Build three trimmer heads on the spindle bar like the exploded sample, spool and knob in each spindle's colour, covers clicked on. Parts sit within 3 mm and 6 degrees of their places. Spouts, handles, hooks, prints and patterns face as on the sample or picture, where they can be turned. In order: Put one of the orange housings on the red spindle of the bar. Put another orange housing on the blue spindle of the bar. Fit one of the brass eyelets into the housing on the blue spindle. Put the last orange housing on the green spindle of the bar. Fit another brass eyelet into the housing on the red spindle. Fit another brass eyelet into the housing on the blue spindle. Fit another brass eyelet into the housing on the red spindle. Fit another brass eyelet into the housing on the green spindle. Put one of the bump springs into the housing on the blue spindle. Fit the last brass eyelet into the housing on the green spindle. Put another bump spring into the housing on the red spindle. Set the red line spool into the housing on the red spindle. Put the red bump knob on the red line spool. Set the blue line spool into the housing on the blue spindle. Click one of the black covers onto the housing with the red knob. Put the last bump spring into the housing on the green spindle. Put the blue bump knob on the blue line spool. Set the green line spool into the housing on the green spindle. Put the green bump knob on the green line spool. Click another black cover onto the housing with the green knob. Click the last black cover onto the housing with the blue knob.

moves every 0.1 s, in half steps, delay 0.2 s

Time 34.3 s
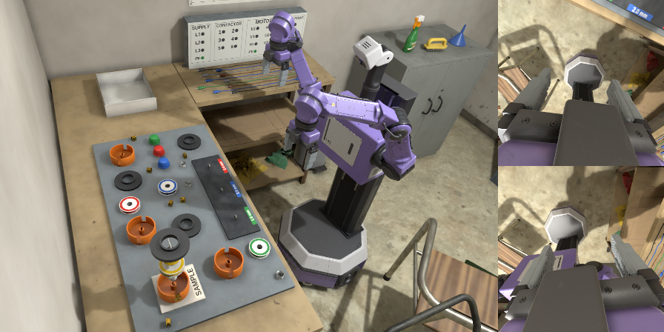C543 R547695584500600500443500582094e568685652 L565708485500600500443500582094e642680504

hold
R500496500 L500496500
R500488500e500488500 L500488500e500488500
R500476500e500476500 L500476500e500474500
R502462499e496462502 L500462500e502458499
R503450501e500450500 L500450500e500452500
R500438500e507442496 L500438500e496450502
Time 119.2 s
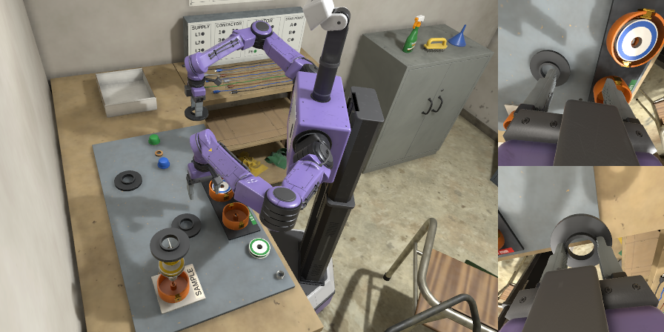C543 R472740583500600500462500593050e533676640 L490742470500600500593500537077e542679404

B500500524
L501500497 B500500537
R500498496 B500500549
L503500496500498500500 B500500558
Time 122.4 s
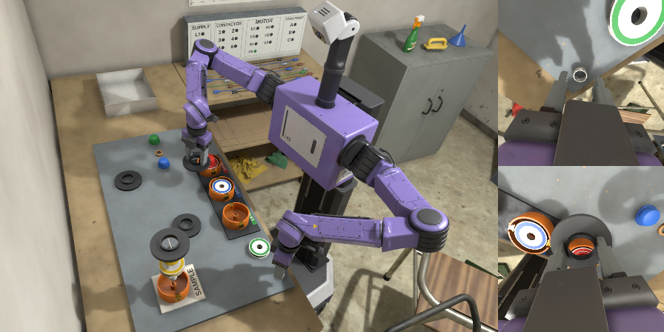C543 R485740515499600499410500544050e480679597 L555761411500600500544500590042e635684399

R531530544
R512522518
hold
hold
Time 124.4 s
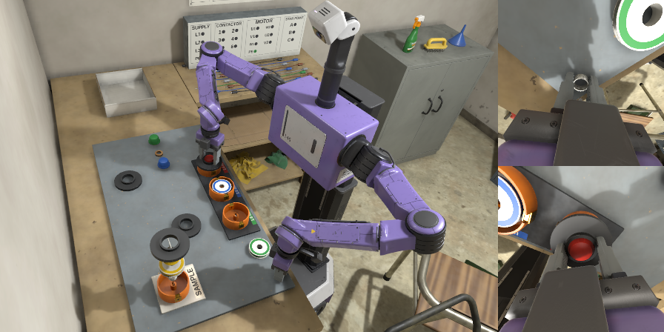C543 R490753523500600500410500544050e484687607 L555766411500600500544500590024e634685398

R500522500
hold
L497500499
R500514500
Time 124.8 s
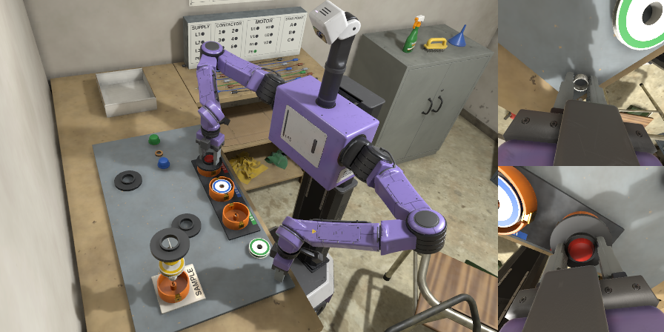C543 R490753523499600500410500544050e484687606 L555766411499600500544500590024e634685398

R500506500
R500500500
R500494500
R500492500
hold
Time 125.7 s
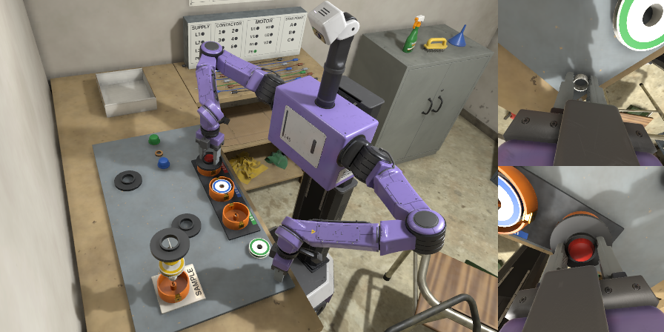C543 R490752523500600500410500544050e484686606 L555766411500600500544500590024e634685398

L498468505
R501502502 L484442525
R501500502500500500512 L464426550e463464500
L441424580e425450500
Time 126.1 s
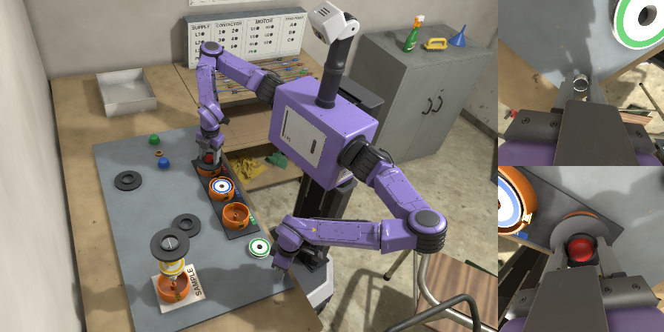C543 R490753523500600500410500544050e484686607 L554761412499600500544500590024e634683399

R498498501 L425436605e397440504
R497488499 L415454620e377436513
R492472493e498496496 L411466624e368442525
R474454473 L410478627e363454537
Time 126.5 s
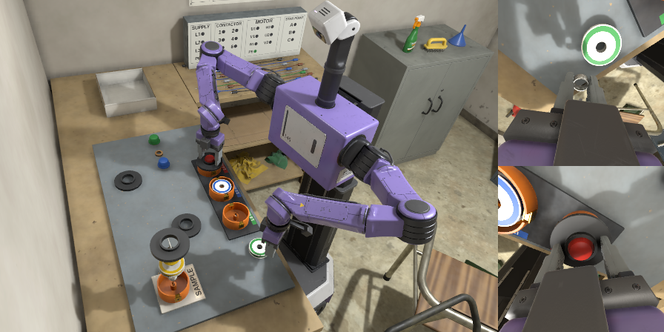C543 R490752524500600500410500544062e484686607 L543749428500600500544500590024e618673399

R451444452500500500495 L410488627e362462548
R419448433 L414500621e368478555
R392460429 L419512611e381490557
R372480454 L439528584e408508544
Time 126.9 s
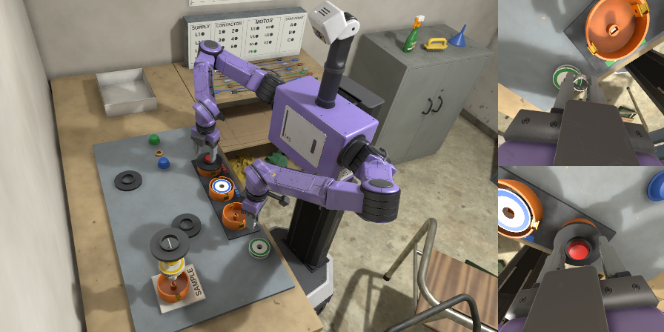C543 R483743517500600500410500544057e481682600 L527746450501600499544500590024e594665407

R362498489 L460540556e436518529
R369522536 L480544527
R384538566 L494540510
R408558578 L498526501
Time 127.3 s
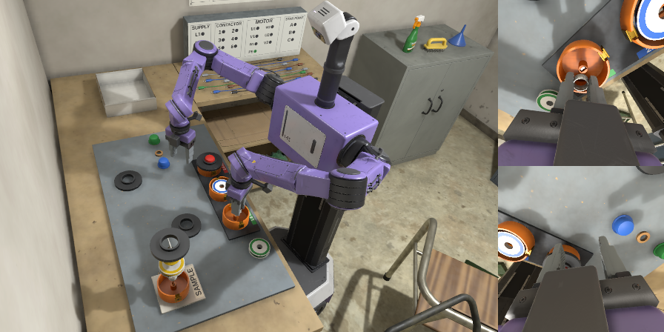C543 R460742513501600500410501544057e478681594 L519752462500600500544500590024e580667413

R432566572
R462562546
R481548524
R495528507
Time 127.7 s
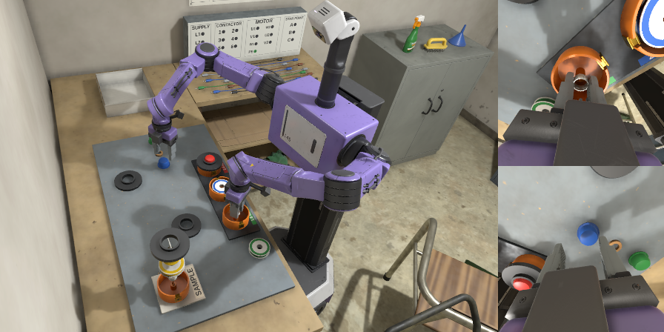C543 R446752524501600500410501544057e480686600 L518755462500600500544500590024e579669413

hold
L502500499
hold
hold
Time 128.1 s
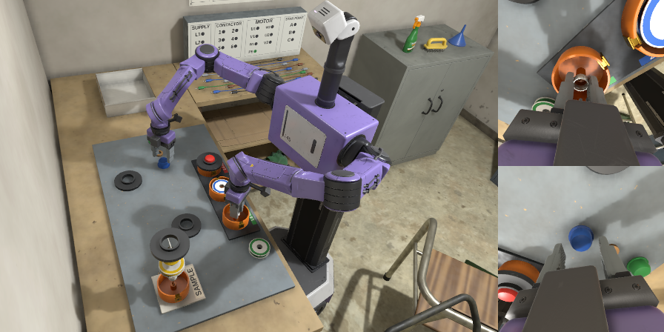C543 R446756525500600500410500544057e480687601 L518755462500600500544500590024e579669413

hold
R500504500
R500508500 L500502500
R500512500 L500506500
R500514500 L498512501
R500514500 L500514500
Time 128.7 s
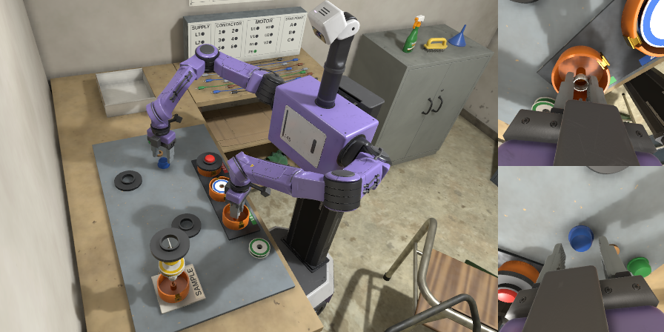C543 R446757525500600500410500544057e480687600 L518756462500600500544500590024e579669413

R500514500e499514503 L500514500
R500512500e499514503 L500514500
R501514502e499506498 L500514500
R500514500e499502498 L500516500
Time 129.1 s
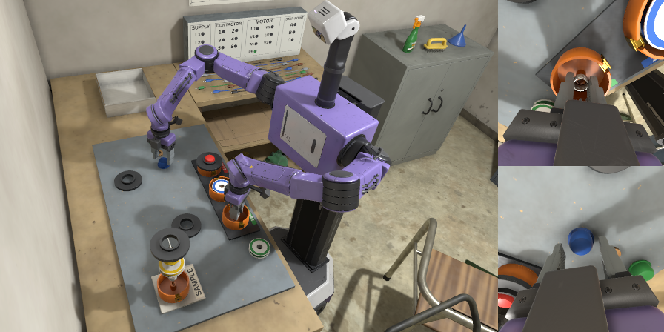C543 R446759525500600500410500544057e480689600 L518758462500600500544500590024e578670413

R500512500 L500514500
R500512500 L500512500
R500512500 L500512500
L501510502
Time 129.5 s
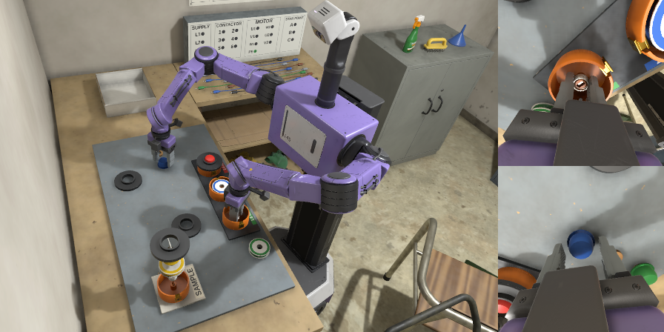C543 R446762525500600500410500544057e480689600 L518761462500600500544500590024e578671413

R500504500
hold
hold
R502500499500500500460
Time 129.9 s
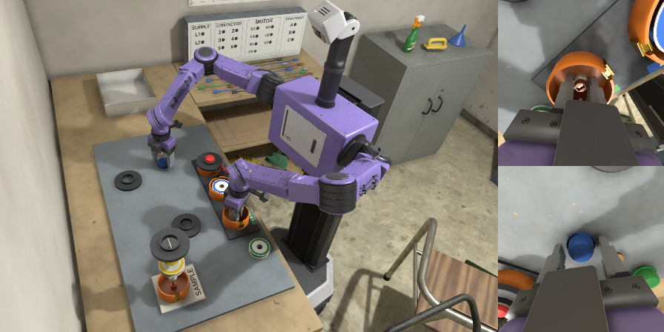C543 R446763525500600500410500544057e480689600 L518762462500600500544500590024e577672414

R502500499500500500460
R502500499500500500460
R500500500500500500490
R500500500500500500490
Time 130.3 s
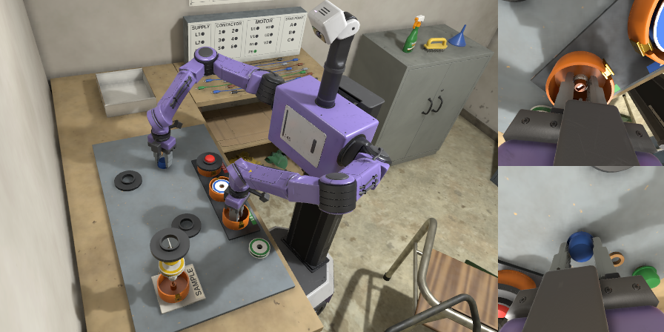C543 R446763525500600500410500544038e480689600 L518762462500600500544500590024e577672414

R500500500500500500490
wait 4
R500482500 L500500500500500500510
R504460498 L500496500500500500509
R526428486 L502482499
R556410469 L502466499e511488499
R593410449 L504448498e517480498
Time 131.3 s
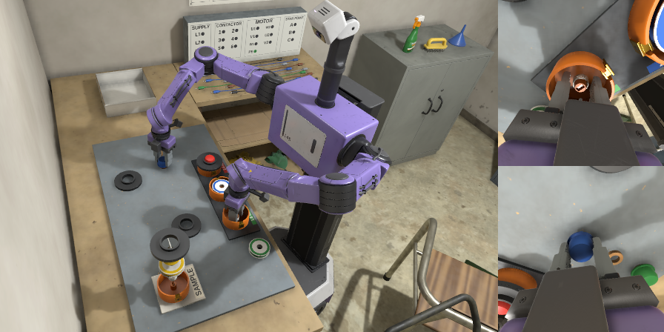C543 R446759525500600500410500544038e480688601 L518762462500600500544500590033e577671414

R623426432 L505440493e525474495
R642446422 L522448470e545476482
R650464420 L542466440500500500540e568488465
R653478418 L567490406500500500540e599502448
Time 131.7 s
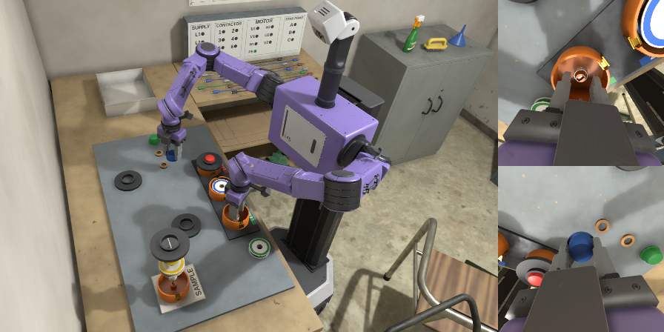C543 R462744516499600500410499544038e479682597 L519753462500600500544500590033e582667412

R655488417 L582510384499500498532e619518442
R647502419 L585530385e617534447
R630514429 L575544399e602542457
R592526452 L550548434
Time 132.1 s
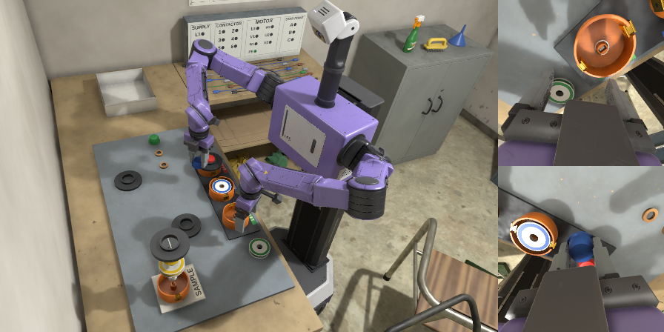C543 R488740502499600500410499544038e476673581 L530751445499600500544500590086e601670403

R555532472 L526544465
R524524489 L508528489
hold
hold
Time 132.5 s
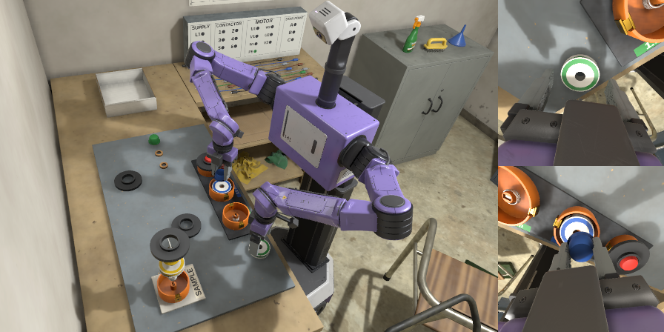C543 R504745493500600501410499544038e475671570 L539759434500600500544500590086e609675399

hold
hold
hold
R500502500
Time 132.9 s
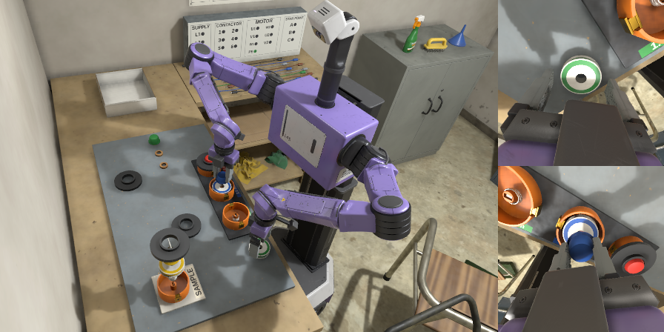C543 R504745493500600500410500544038e475671570 L539760434500600500544500590086e609675399

R500506500 L501504502
R500510500 L501508502
R500512500 L503512501
R500512500 L500510500
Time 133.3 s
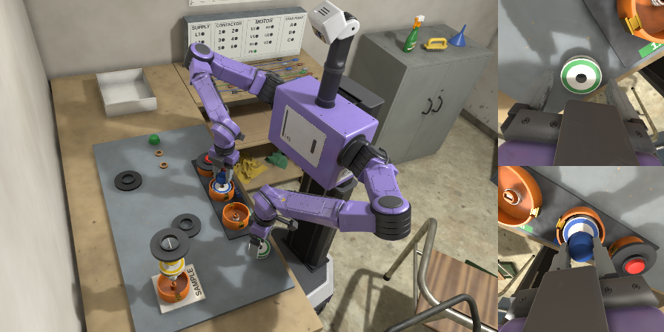C543 R504746493500600500410500544038e475672569 L539760434500600500544500590086e609675399

R500512500 L500510500
R500514500 L500508500
R499514498
R499514498
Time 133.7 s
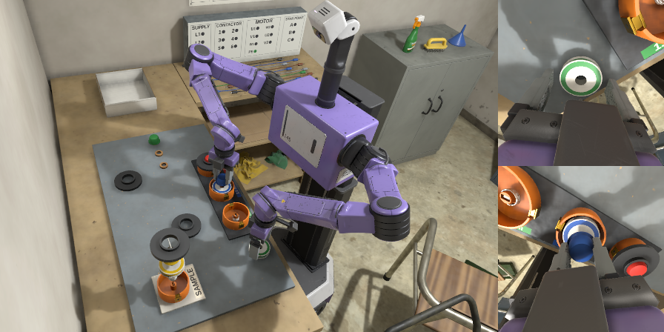C543 R504748493500600500410500544038e475673569 L539762434500600500544500590086e608676399

R500512500e496514497
R500512500 L500500500500500500460
R500510500 L500500500500500500460
R500512500 L500500500500500500460
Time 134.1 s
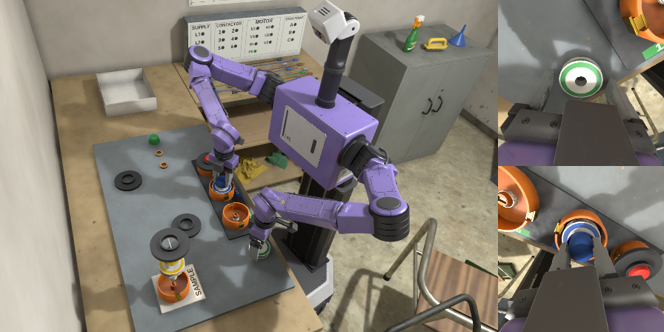C543 R504751493500600500410500544038e474674568 L539763434500600500544500590086e608676399

R500512500 L500500500500500500490
R500510500 L500500500501500502490
R500506500 L500500500500500500490
hold
